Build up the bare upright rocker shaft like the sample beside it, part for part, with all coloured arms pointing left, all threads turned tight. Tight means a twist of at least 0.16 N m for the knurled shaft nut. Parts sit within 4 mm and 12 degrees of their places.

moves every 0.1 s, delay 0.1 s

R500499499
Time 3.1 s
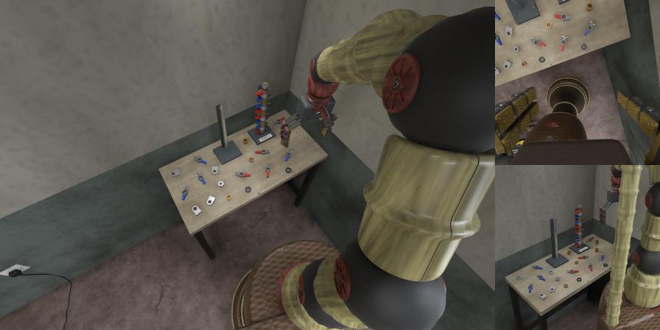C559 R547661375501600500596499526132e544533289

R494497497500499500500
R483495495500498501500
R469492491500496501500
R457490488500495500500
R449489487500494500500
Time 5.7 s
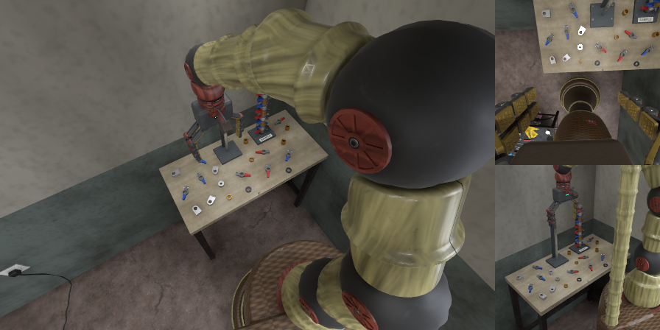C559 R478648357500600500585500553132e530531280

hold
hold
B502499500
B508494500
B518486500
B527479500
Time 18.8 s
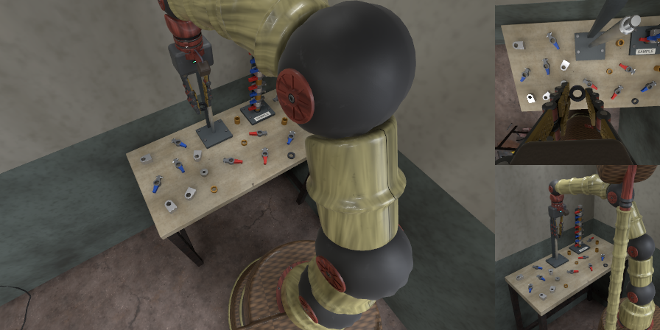C559 R464622381500600500585500552027e521535294

R478450532500499500500
R482457528
R488466523
R497478517
R503488512
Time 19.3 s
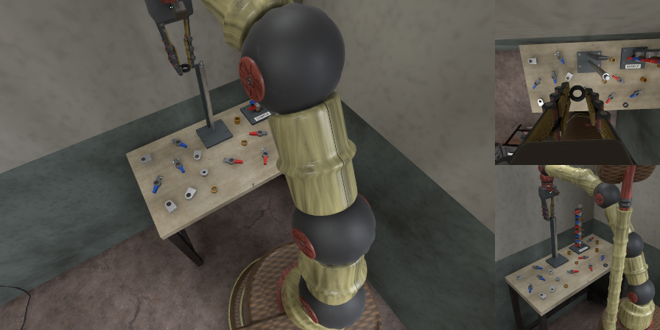C559 R455601394500600500585500553027e513541306

R504496507
hold
hold
R501498499
hold
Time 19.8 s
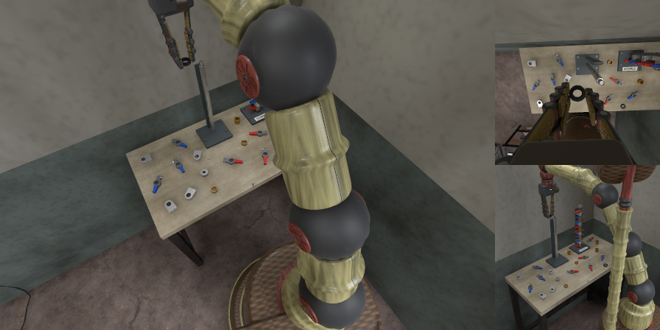C559 R455600397500600500585500553027e512543309

R505498502
R510498506
R515499512
R518500515
R518502516
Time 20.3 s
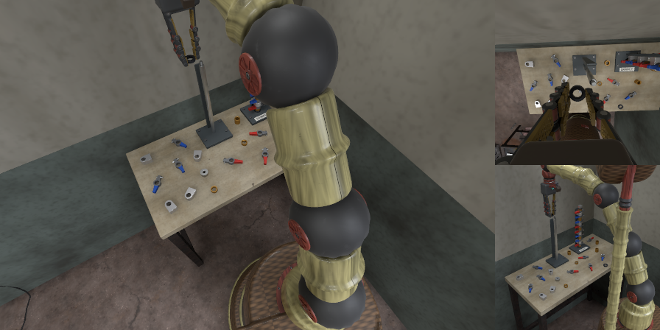C559 R459600401500600500585500553027e512543311

R516504513
R512504508
R507504504
R504502501
hold
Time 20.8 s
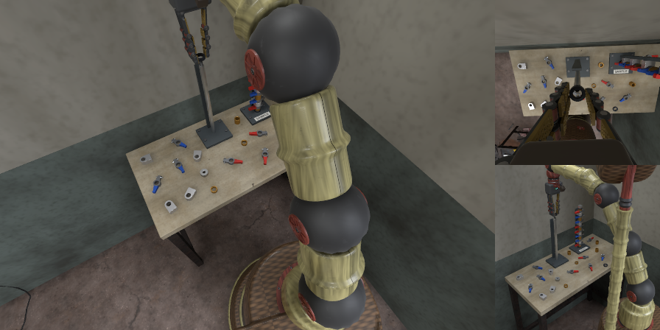C559 R464603406500600500585500553027e514545314

hold
hold
R501503499
R501508499
R501511499
R501510499
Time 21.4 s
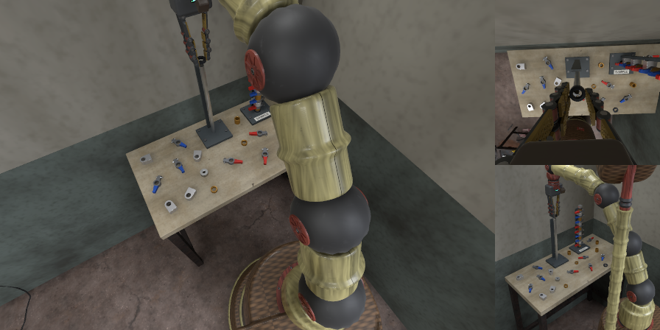C559 R464606406500600500585500553027e514545314

R501509499
R501508499
R502505499
hold
hold
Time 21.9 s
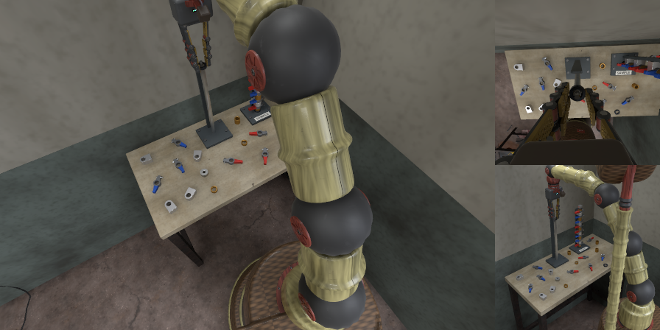C559 R464610406500600500585500553027e514545314

R502498499
hold
R502502499501500501500
R502509498503500502500
R502516498506501504500
R502519498510501506500
R503521497512500507500
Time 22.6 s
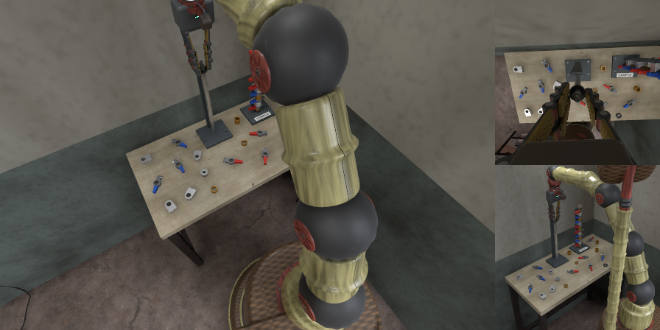C559 R464614406497600504585500553027e516543311

R503521498512500507500
R503523498512500507500
R502525498512500507500
R503524498511500507500
R503521498510500506500
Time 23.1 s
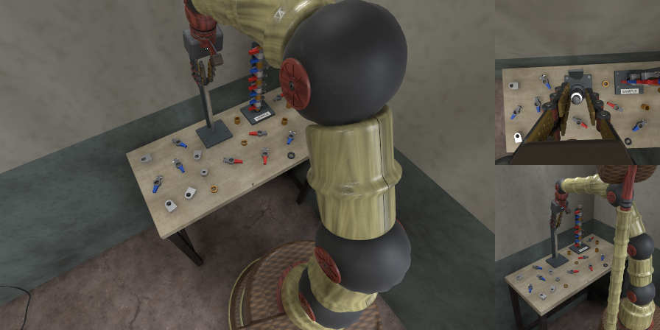C559 R465626405484595526585500553027e523536298

R503525499507500505500
R503535499504500502500
R502545499
R502550499
R502551499
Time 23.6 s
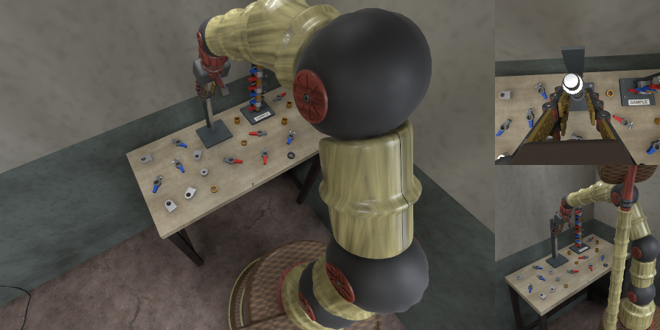C559 R465641405477590537585500553027e525537295

R502550499
R502550500
R502550500
R502548500
R502543500
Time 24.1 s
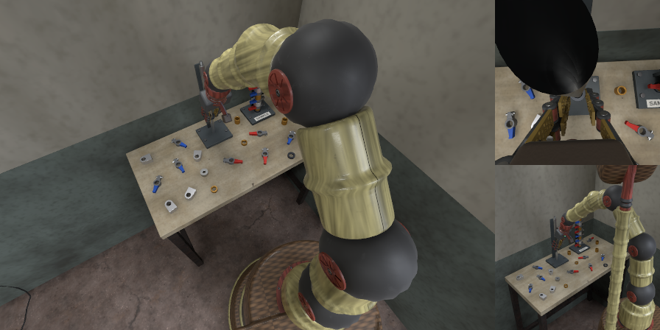C559 R465668405477590536585500553027e520544305

R502534500
R501523501
R501513501500501500513
R501505501
hold
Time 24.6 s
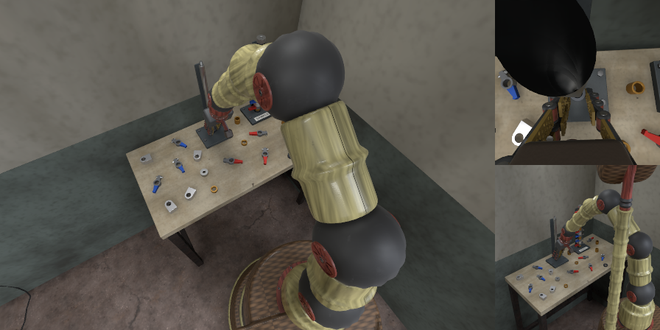C559 R465684404477591536585501553027e516550312

hold
hold
hold
hold
hold
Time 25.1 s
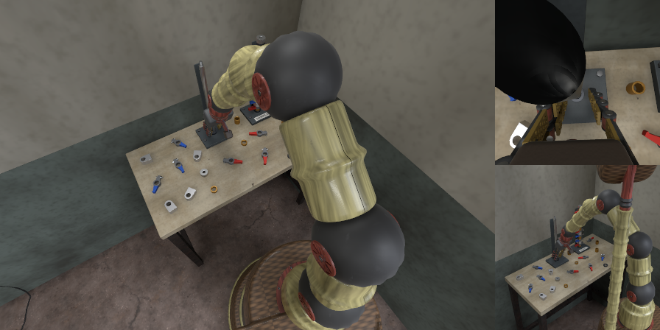C559 R465685405477590536585501552040e516551312

hold
hold
R506489491
R513479481
R521470474497500498500
R528471473492500495500
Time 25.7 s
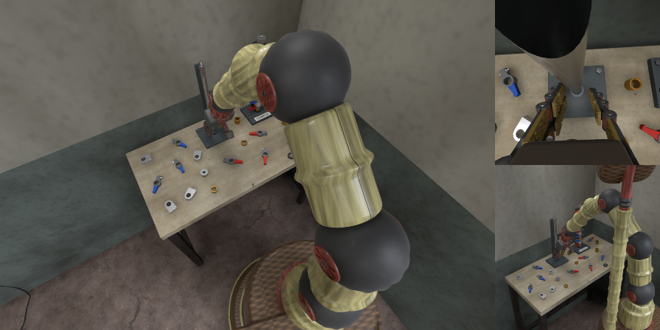C559 R467681401477590536585500552040e519548307

R537477479488500493500
R544486485486500492500
R546495494486500492500
R544504499486500492500
R536511503489500493500
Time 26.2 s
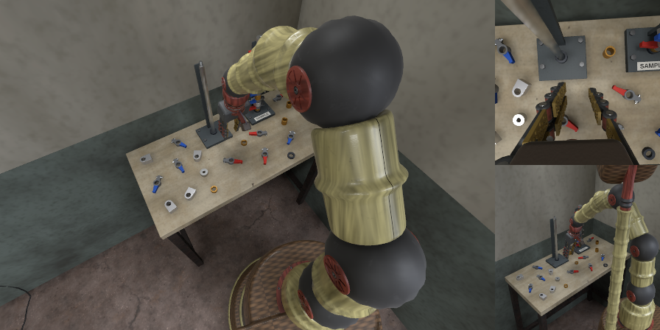C559 R485672393487597520585500553040e525541303

R527514504493500495500
R515515503496500497500
R507515501
R502510500
hold
